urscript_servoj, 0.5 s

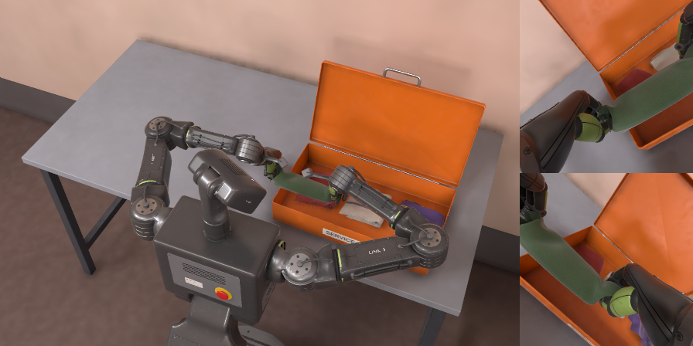R joints 111 64 -102 132 70 -70 67, 418 -198 148, -3 5 -100, 99 12 -3, 0, tips 21 45 122, 21 62 125, 5 48 126, -12 49 122, -28 83 110. L joints 91 26 -80 121 60 -93 87, 428 12 149, -3 -6 -100, -100 9 2, 0, tips 19 -47 122, 17 -61 127, 4 -42 122, -12 -47 121, -28 -85 110. Torso joints 336. Base. Camera -748 -467 1562, 61 27 -74, 39 -92 -2
servoj([1.9348, 1.1152, -1.7773, 2.3052, 1.2280, -1.2287, 1.1675]) # right
rq_move(255) # right
set_thumb([0.021, 0.045, 0.122]) # right
set_index([0.021, 0.062, 0.125]) # right
set_middle([0.005, 0.048, 0.126]) # right
set_ring([-0.012, 0.049, 0.122]) # right
set_little([-0.028, 0.083, 0.110]) # right
servoj([1.5869, 0.4558, -1.4025, 2.1058, 1.0474, -1.6302, 1.5244]) # left
rq_move(255) # left
set_thumb([0.019, -0.047, 0.122]) # left
set_index([0.017, -0.061, 0.127]) # left
set_middle([0.004, -0.042, 0.122]) # left
set_ring([-0.012, -0.047, 0.121]) # left
set_little([-0.028, -0.085, 0.110]) # left
set_torso([0.336])
set_base([0.000, 0.000, 0.0000])

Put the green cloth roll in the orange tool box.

servoj([1.9349, 1.2479, -1.7623, 2.2631, 1.3001, -1.2032, 0.9711]) # right
set_thumb([0.020, 0.072, 0.106]) # right
set_index([0.020, 0.044, 0.118]) # right
set_middle([0.005, 0.036, 0.119]) # right
servoj([1.5903, 0.2932, -1.4109, 1.9928, 1.0366, -1.6587, 1.5666]) # left
rq_move(254) # left
set_thumb([0.021, -0.076, 0.105]) # left
set_index([0.020, -0.034, 0.115]) # left
set_middle([0.005, -0.038, 0.119]) # left
set_base([0.000, 0.000, -0.0001])
